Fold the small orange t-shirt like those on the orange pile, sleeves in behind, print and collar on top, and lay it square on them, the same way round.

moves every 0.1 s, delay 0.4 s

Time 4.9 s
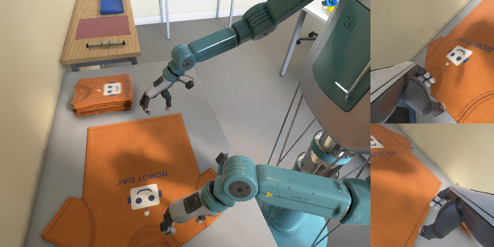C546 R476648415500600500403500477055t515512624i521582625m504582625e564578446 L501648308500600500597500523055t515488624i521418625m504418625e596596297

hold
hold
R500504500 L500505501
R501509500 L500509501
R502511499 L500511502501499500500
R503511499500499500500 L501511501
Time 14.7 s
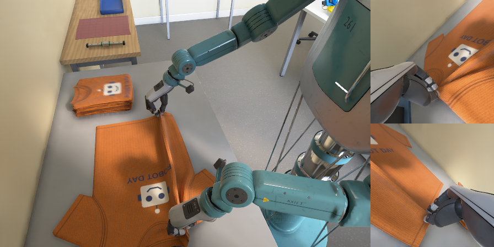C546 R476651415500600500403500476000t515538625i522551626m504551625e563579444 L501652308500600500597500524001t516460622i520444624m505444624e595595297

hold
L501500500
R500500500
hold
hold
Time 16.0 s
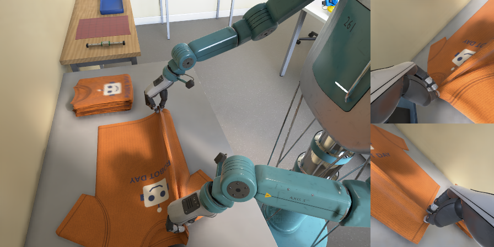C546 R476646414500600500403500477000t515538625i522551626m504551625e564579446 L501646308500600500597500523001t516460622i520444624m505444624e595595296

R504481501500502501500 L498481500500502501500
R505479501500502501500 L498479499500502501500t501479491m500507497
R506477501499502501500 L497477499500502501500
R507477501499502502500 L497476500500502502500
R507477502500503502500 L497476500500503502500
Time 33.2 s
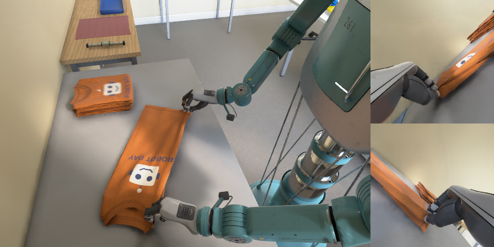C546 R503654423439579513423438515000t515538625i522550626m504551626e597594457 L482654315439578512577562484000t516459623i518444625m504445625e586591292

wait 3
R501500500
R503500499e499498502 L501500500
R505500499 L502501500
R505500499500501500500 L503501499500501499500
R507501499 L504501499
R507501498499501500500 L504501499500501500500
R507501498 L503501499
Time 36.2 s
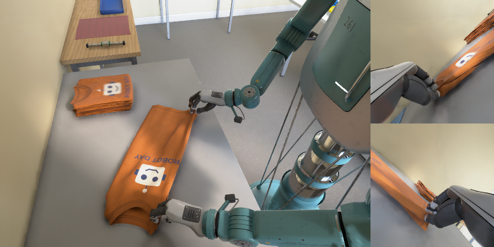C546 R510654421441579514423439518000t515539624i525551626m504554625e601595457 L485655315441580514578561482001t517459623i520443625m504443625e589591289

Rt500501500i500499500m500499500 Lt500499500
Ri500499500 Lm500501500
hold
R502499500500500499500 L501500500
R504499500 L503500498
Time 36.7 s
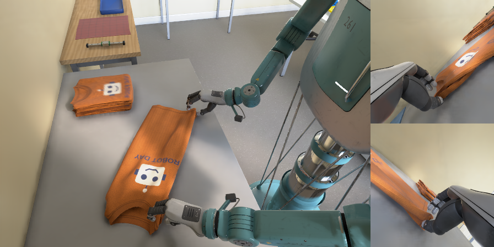C546 R511654421443581514421441518028t515525624i521568625m504568625e601594458 L486654315443581514579558481027t515475624i521432625m504432626e590591288

R507498500499500499500 L506499497499500499500
R509498500499500498500 L508498497499500498500
R511497500499500497500 L510497496500500498500
R512496501499500497500 L511496495500500497500
R511494501500500497500 L510494496499499497500
R508493500499500496500 L508493497499499496500
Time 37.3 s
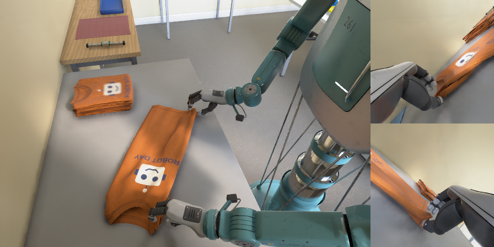C546 R512654421443581513421442519026t515526624i521567625m504567625e602594459 L487654314444582513579558481026t515474624i521433625m504433626e592591288

R503490500499500494500 L506491498499499494500
R500488501499499492500 L503489499498499492500
R498486501498498491500 L501487501498499491500e508508518
R497485501498498490500 L501484501498499491500e505507519
R496483500498499490500 L501483500498498491500e501505516
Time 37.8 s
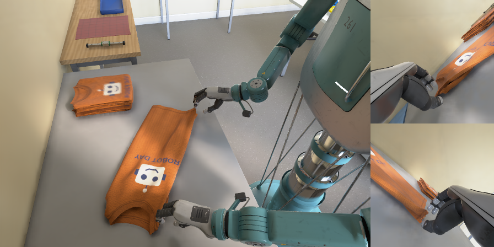C546 R518651421448585512417447519026t515526624i521567625m504567625e606593463 L492651312448585512583553481026t515474624i521433625m504433626e600593287

R495481501498499491500 L500481500498498490500e497502512
R494479501498498491500 L499479500498498490500e494501509
R493478502498498490500 L499477500498498491500e491500507
R491478501498498491500 L499477500498498491500
R491479501498499492500e482490507 L500479500498499492500
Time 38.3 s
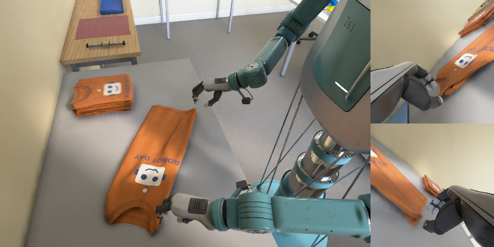C546 R518644422463593508409462519026t515526624i521567625m504567625e603590468 L494644312462592508590539481026t515474624i521433625m504433626e604597294

R492482501499499493500 L499482500499499493500
R493486502499499495500 L499487500499499495500
R496491501499499497500 L499491500499499497500
R498496500 L501496501
hold
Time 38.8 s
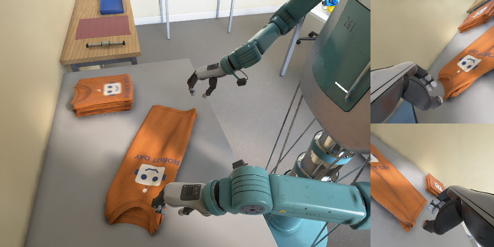C546 R515633422478597503404478517026t515526624i521567625m504567625e596586473 L494633312477597504596523483026t515474624i521433625m504433626e599596297

L500500500
hold
hold
hold
B500497502
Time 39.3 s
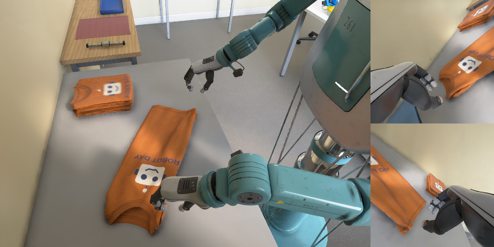C546 R513629422483599502403483516026t515526624i521567625m504567625e592584474 L494629312483598502597518484026t515474624i521433625m504433626e597596297

B501491509
B502482518
B502472528
B503463536
B505456544
B506449551
B506443557
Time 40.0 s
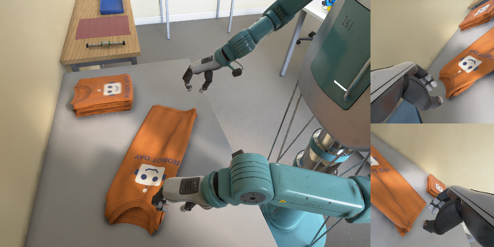C546 R511629423483599502402483513026t515526624i521567625m504567625e589584477 L496629311482598502598518487026t515474624i521433625m504433626e598596301

B507439561
B508436565
B509434567
B509433567
B508434566
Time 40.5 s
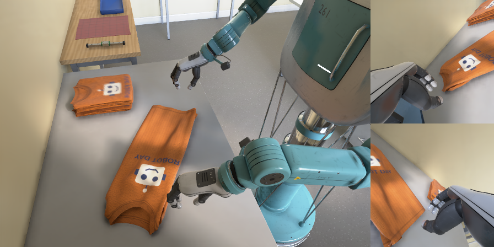C546 R500629427483599499402483496026t515526624i521567625m504567625e567584494 L504629315482598499598518504026t515474624i521433625m504433626e607596322

B507437564
B507441560
B507445555
B506451549
B504458542
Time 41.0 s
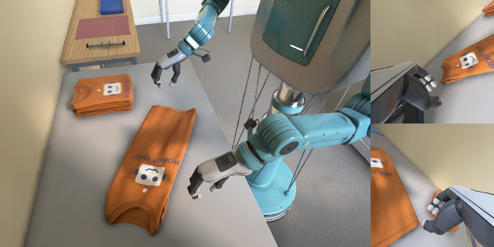C546 R484629430484599495405483473026t515526624i521567625m504567625e530584512 L514629322483598495595518527026t515474624i521433625m504433626e613596355

B503466534
B502475525
B501485516
B500494507
hold
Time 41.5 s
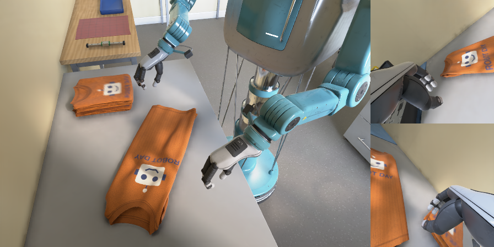C546 R469629429485599492413483454026t515526624i521567625m504567625e499584518 L521629329485598491587518546026t515474624i521433625m504433626e611596382

hold
hold
hold
hold
hold
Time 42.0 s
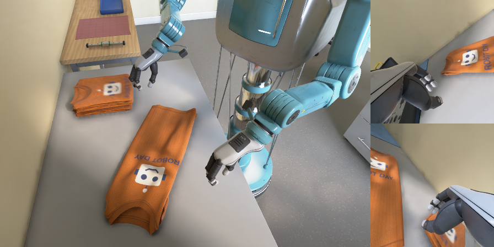C546 R465629427486599490416483448026t515526624i521567625m504567625e490584519 L524629332485598490583518552026t515474624i521433625m504433626e610596389

R500499497500498500500t500497500i500503500m500503500 L498499502500499500500t500502500i500498500m500497500
R498499493500497499500t500492500i500508500m500509500 L496499505501497500500t500508500i500492500m500492500e499500500
R497498489501495499500t500486500i500514500m500514500 L494498508501496500500t500513500i500487500m500487500e498500500
R497497485501493499500t500485500i500515500m500515500 L492498509502495499500t500516500i500484500m500485500e495500502
R497497481501491498500 L489497512502493499500e492500504
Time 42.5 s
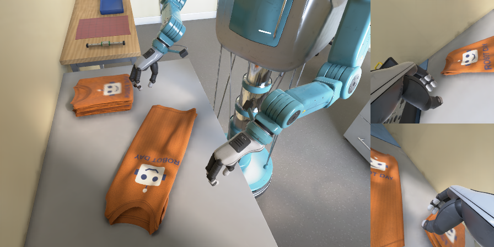C546 R465629427486599490416483448026t515526624i521567625m504567625e490584519 L524629332485598490583518552026t515474624i521433625m504433626e610596389

R495496478501489498500 L487496515502491499500e491500503
R495495476501488498500 L487495516502491500500e490500503
R496495476501488498500 L487495516503491500500e489499502
R496495476501489498500 L486496516503491499500e488498501
R495496476502489498500 L486496517503491499500e487498500
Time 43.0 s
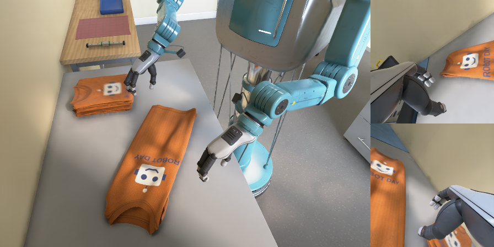C546 R463628420489599491423486437060t515510624i521584625m504585625e487582514 L520628337487599492578515561060t515490625i521416625m504416626e608596390

R495496476502488497500 L487496517503491499500e487497499
R495496476501488497500 L486496516502491499500e487497499
R495495476501488498500 L486496516502491499500e485496498
R496496476501488498500 L487496516503491499500e485495498
R495495476501489498500 L487496516503491499500e485494498
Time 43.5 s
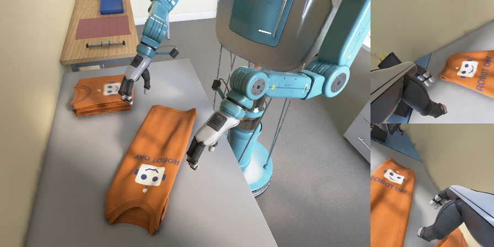C546 R461626408494599492436490424062t515508624i521585625m504585625e482579505 L513626345489599494568512572062t515492625i521415625m504415626e602595391

R495496476501489498500 L486495516503491499500e484494498
R495496476501488498500 L487495516502491499500e483494498
R495495476501488498500 L487496516503491499500e483493498
R496495475501489498500 L486496516503492500500e482491498
R496495476501489498500 L487496516502492500500e482491499
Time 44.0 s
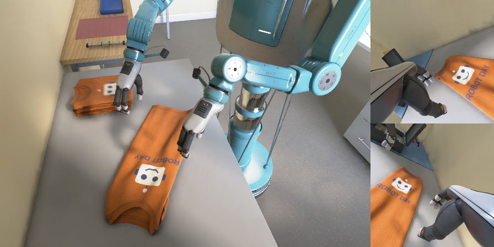C546 R459623394500600494456495410062t515508624i521585625m504585625e478573493 L505623355492600498554506584062t515492625i521415625m504415626e594593390

R496496479501490498500 L489496514502492499500e483493503
R496497483501492499500 L491497511502494499500
R497498488501494499500 L493498508502496500500
R498498492501496500500 L495499506501497500500e493496500
R500499495500498500500
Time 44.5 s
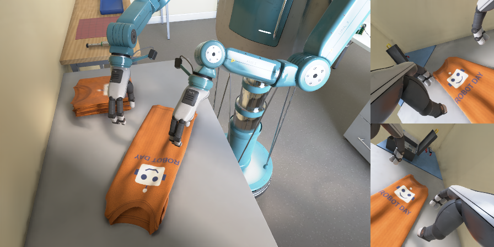C546 R457621382506600497476499403062t515508624i521585625m504585625e477566477 L499621363493600501539502592062t515492625i521415625m504415626e585589389

R500500498 L499499501500499500500
hold
hold
hold
R500502500 L500503500e500500494
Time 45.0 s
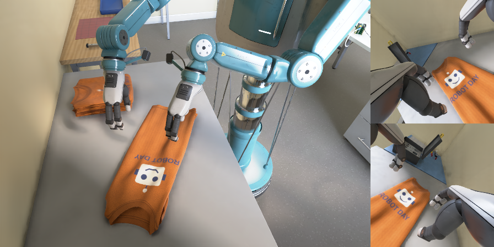C546 R456620377507600499484500401062t515508624i521585625m504585625e479562468 L496620366493600502533500594062t515492625i521415625m504415626e580587390

R500508500e503513499 L500509500e501504489
R500517500e504524499 L500516499e500513491
R501524500e505531498 L500523499e500521496
R500527500e504531498 L500527500e500524499
R500525500e503529498 L500525500500500499500e500523499
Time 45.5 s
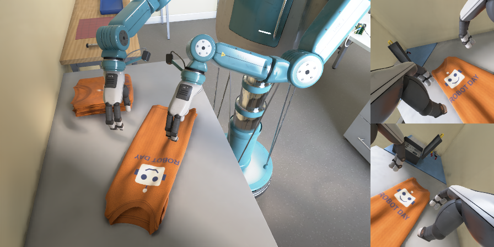C546 R455621377507600499484500401062t515508624i521585625m504585625e479562468 L496621367493600502533500594062t515492625i521415625m504415626e580587390

R500522500500500500500e501527499 L500522500e499522499
R500519500e500526500 L500519500e499522498
R500519500e499526500 L500519500e500523498
R500520500e500527500 L500520500e500523498
R500520500e500527500 L500519500e500523498
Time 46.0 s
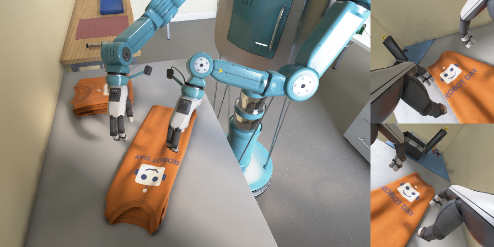C546 R456632377507600499484500401062t515508624i521585625m504585625e481577467 L496632366494600502533500594062t515492625i521415625m504415626e580597387

R500516500e499527500 L500516500e499523498
R500509500e499522501 L500510500e499519497
Re500512500 L500503500500500501500
hold
hold
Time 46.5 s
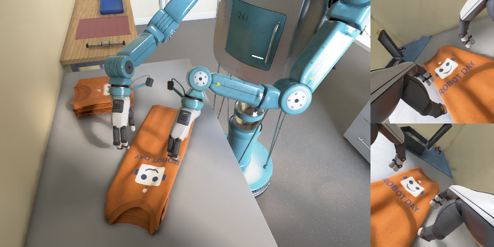C546 R456643377507600499484500401062t515508624i521585625m504585625e481591467 L496643366494600502533500594062t515492625i521415625m504415626e580608386

R500501500
hold
R500501500
R501504500 L500504500
R501508499 L499507500
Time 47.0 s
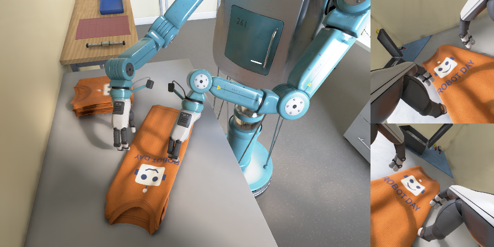C546 R456645377507600499484500401062t515508624i521585625m504585625e481597468 L496645366493600502533500594062t515492625i521415625m504415626e579613386

R501511499 L498511499
R501513498 L499513499500500499500
R502515498 L499514500
R502514499 L498514500
R501512499 L498513499
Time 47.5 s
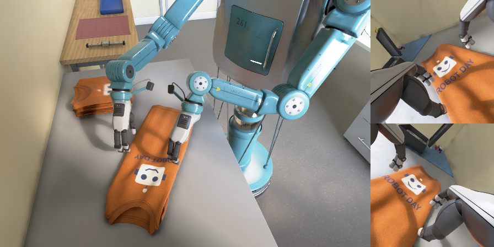C546 R456647377507600499484500401062t515508624i521585625m504585625e482597467 L496647366493600502533500594062t515492625i521415625m504415626e580613386

R500510499 L499510500
R500506499 L499506500
hold
hold
hold
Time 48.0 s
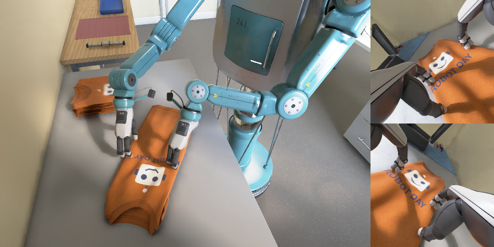C546 R456654376507600499484500401062t515508624i521585625m504585625e484598466 L495654366494600502533500594062t515492625i521415625m504415626e579614387

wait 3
R500501500 L500501500
R500503500 L500502500
R501504500 L500504500
R501505500 L500504500
R500505500 L500504500
R500505500 L500505500
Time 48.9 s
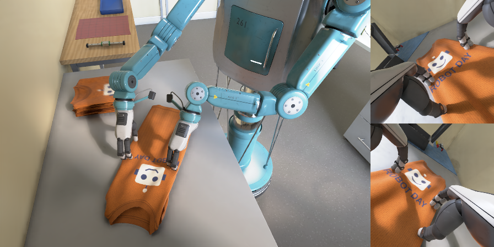C546 R456655376507600499484500401062t515508624i521585625m504585625e484598465 L495655366494600502533500594062t515492625i521415625m504415626e579614387

R500504500 L500505501m500499500
R501505500 L500504501
R501505500 L500505500
R501506500
R501507500
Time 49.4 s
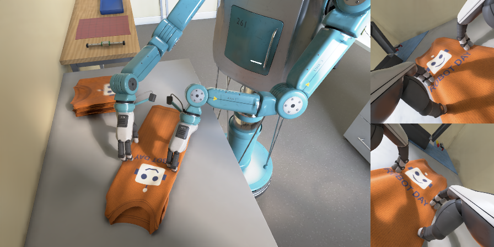C546 R456657376507600499484500401062t515508624i521585625m504585625e485598464 L495657366494600502533500594062t515492625i521415625m504415626e580614388

Li500501501m500499500
R501506501 L500505500
R501505501
Rt501501501 Lt501500500
Rt501502501m500502501
hold
Ri501501500 Li500501500
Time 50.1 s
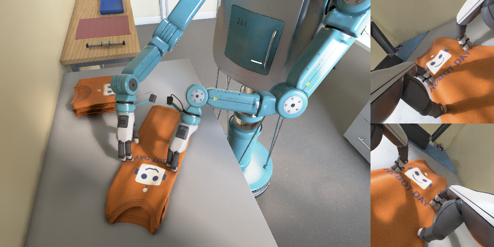C546 R457658375507600498484499401062t515507624i521585625m504585625e485598464 L494658366493600502533501594062t515492624i521415626m504415625e579614388

Rm499502501
Rt501501500i500498501m500499501 Lt501498500m500502501
Rt500506499i500495500m500495500 Lt500495500i500503499m500505500
Rt500508500
Rt500504500m500495500 Lt500495500i500504500m500505500
Rt500504500i500495500m500495500 Lt500495500i500505500m500505500
Rt500502500i500498500m500499500 L501505500i500506500
R500506501t501513498i500492499m500497499 Lt500499500i500501500m500500501
Rt502523496i499486498m500493499 Lt501490499i500506500m500503500
Rt502527494i499482497m500491498 Lt501480497i500512499m500506499
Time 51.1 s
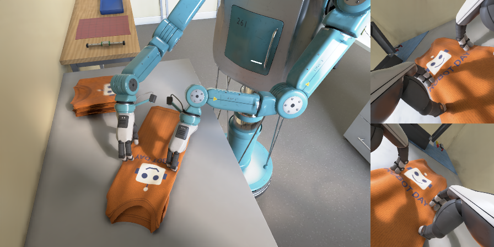C546 R457658375507600498484499401054t515512625i521581625m504581625e485598464 L494658366493600502533501594056t515489624i521417625m504419625e579614388

Rt501517496m500492499 Lt502473494i500518497m500509498
Rt500504500i500494500m500495500 Lt501480496m500509499
Rt499495502i500500501m500497501 Lt500494499i500507499
Rt499493503m500499502 Lt499504502i500501501m500503501
Ri501502501 Lt499506502i500499501
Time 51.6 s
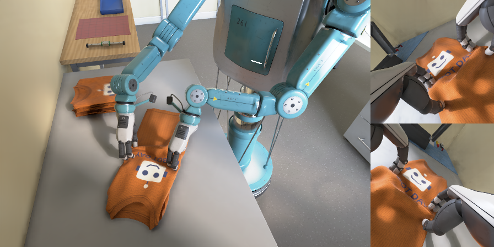C546 R457658375507600498484499401024t517532622i521568624m504573624e485598464 L494658366493600502533501594041t515480624i521424625m504424625e579614388

Rt499495502m500500501 Lt499506502i500499501m500501501
Li500498501
Rt499495501i500504501m500502501 L501505500t500506502i500497501m500499501
R500506502t499493501i500505501m500503501 Lt500508502i500495501m500497501
Ri500506501 Li500494501m500496501
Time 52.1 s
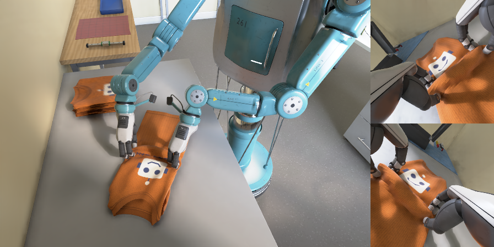C546 R457658375507600498484499401018t516532622i521564624m504567624e485598464 L494658366493600502533500594017t516466622i521436624m504433624e579614388

Rt500493501i500506501m500503501 Lt500507501i500494501m500496501
Rt500493501i500506501m500504501 Lt499507501i500494501m500496501
Lt499507501
Rt499494501i500505501m499504501 Li500495502m500497502
Lt500505501
Ri500503501m499502501 Lm499497501
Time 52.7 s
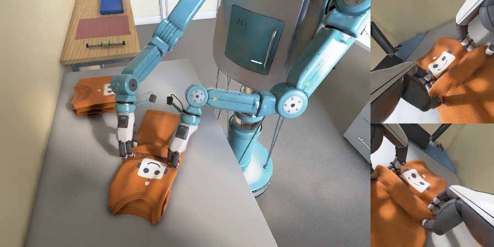C546 R457658375507600498484499401027t515526624i521568624m504568624e485598464 L494658366493600502533500594027t516474624i521432624m504431624e579614388

Rt500499501m500502501 L501506499i501497501
Rt500505499i500498500m500499500
Rt501510498i500495499m501498499 Lt500501500i501497500m500499501
Rt501510498i500495499m500497499
Rt500506499m500498500 Lt499500500i500497500
Rt500501500i500499500 Lt500499500
Rt499499501
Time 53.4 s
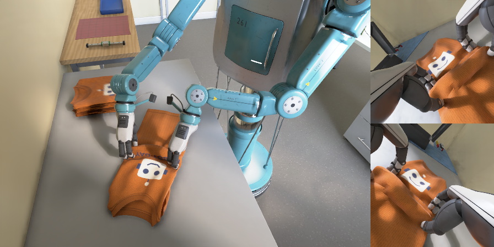C546 R457658375507600498484499401031t515524624i521570625m504571625e485598464 L494658366493600502533501594035t515479625i521429626m504428625e579614388

Rt499498501i500501501 Lt500498500m500500501
Rt499500500i500500501m500499500 Lt500496500i500502500m500503500
Rt500509498i500494499m500496500 Lt500494500i500505500m500506500
R500506502t501519493i500487496m500492498 L501505499t500494500i500505500
Rt502523492i499484495m500491498 Lt500494500i500505500m500505500
Ri499487496m500493498 Lt500494500i500505500m500505500
Rm500495499 Lt500495500i500505500m500505500
Rt502515494i500488496m501494499 L501504500t500495500i500505500m500505500
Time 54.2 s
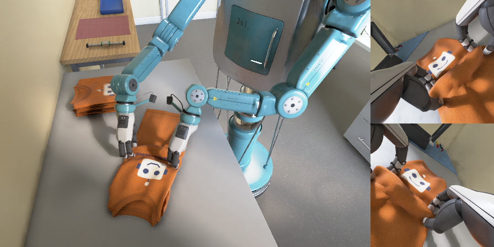C546 R457658375507600498484499401021t516531623i521567625m504568624e485598464 L494658366493600502533501594032t515477625i521430625m504430626e579614388

R500505501i500487496 Lt500494500i500505500m500505500
R500506501t502516493m500494499 L501505500t500494500i500506500m500505500
Rt502517492i499486495m500493498 Lt500493499i500506500m500505500
Rt502518492i499486495 Lt500493499i500506500m500505500
R500506502 Lt499492499i500507499m500506500
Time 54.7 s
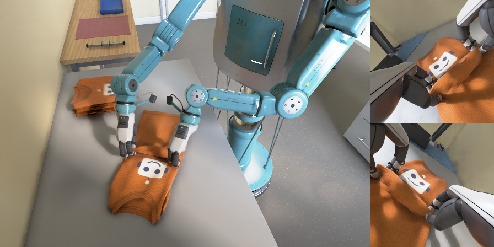C546 R457658375507600498484499401002t516542621i520559623m504560623e486598464 L494658366493600502533500594016t516469625i521438626m504439625e579614388

Ri500486495m500493498 Lt499497499i500508499m500506500
Rt502519492i500485495 L501505500i500503499m500504499
Lt501484495i499511496m500506497
Rt502520491i499485494m501493497 Lt502472490i498517492m501508495
Rt502521491i498484494m501492497 Lt504464485i498520490m501511494
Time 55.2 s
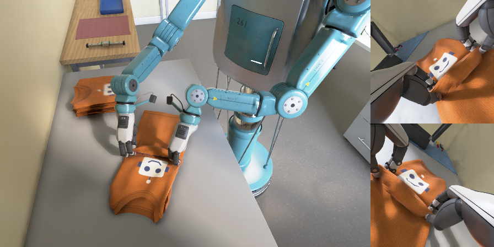C546 R457658375507600498484499401002t516542621i520558624m504559624e486598464 L494657366493600502533500594006t515466626i521444626m504444626e579614388

hold
hold
Rt502522490i500484493m500492497
hold
hold
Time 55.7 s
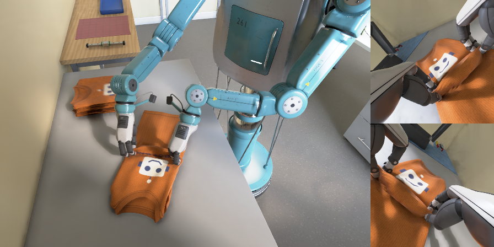C546 R457658375507600498484499401002t517541622i521558624m504558624e485598464 L494657366493600502533500594004t515467626i522450626m504447625e579614388

R500504502 L501503499
R500502503501500500500 L502500499
R500497502 L502496499499500500500
R500492502500500500500i499483493m500491496 L502492499
R500489501499500500500 L501489500499500500500
R500488502i500483493 L500488500499500500500
R500488501499500500500 L500488500498500501500
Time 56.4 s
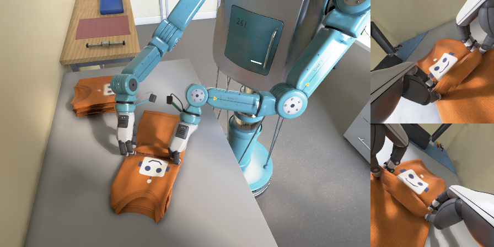C546 R457658376507600498484499401001t516542622i520558625m504558625e485599464 L494657366494600502533500594003t515465625i520447626m504447625e579614388

R500488501499500500500 L501488500
R500488500499500500500 L501489500499500500500
R500488501499500500500 L500489500499500500500
R500490501 L500491500
R500494500499500500500 L500493500499500500500
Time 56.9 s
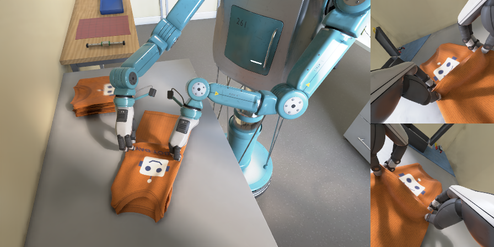C546 R457652376507600497484498401001t517541622i521558625m504557625e484599467 L495651366493600500534503594003t515464625i520446626m504447625e580614387

R500497500
R500499500
hold
hold
hold
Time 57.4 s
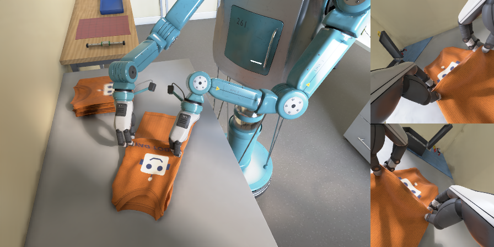C546 R457647376506600495484496401001t517541622i522558625m504557625e483599469 L495646366493600498534504594003t515464625i520446626m504447625e579614387

R499497500499500501500 L501498501500499501500
R499494500498500501500 L501495502499499501500
R500492500 L501493502
R501490500499500500500 L500490501499500501500
R500487500499500500500 L500488500499500501500
R500485500498500500500 L500486500498500501500
R500483501498500500500 L500483501
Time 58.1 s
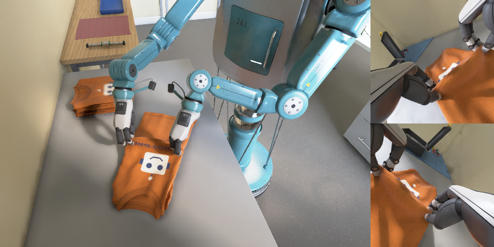C546 R457646376506600494484495401001t517542622i522558625m504557625e482599470 L495645366492600497533505594003t515464625i520446626m504447625e580614387

R501482501498500500500 L501481501498500500500
R500479501498500500500 L501479500497501500500e496495494
R500479501498500500500 L500479500497501501500e496495493
R500479501497500501500 L500479500498500501500
R501479502497501501500 L500479501498500501500
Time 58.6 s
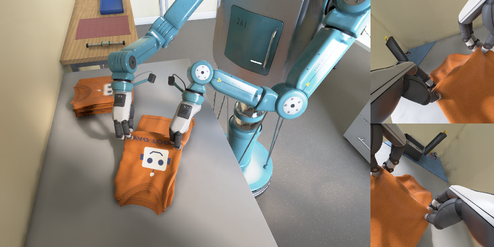C546 R457637376505599491484492402001t517542622i522558625m504557625e481599472 L495637367490599495533508594003t515464625i520446626m504447625e579613387

R500479502497501500500 L500479501497501501500
R500479502497501500500 L500479501497501501500
R500479502497501500500t502522490 L500479501497501501500
R500479502497501500500 L500479501497501501500
R500479502497500501500 L500479501497501501500
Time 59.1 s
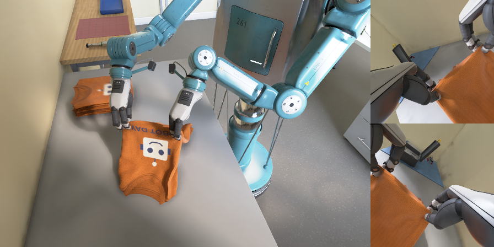C546 R457626377504599486483487402001t517542622i522558625m504558625e479598474 L495626367488599490533513593003t515464625i520446626m504447626e576611384

R501479502497501501500 L500479501497501501500
R501479502497501500500t502522490 L500479500497501501500
R500479503497501500500 L500479500496501501500
R499479504496502501500 L499479501496501501500e493492493
R500479505496503501500m501491496 L499479502497502501500
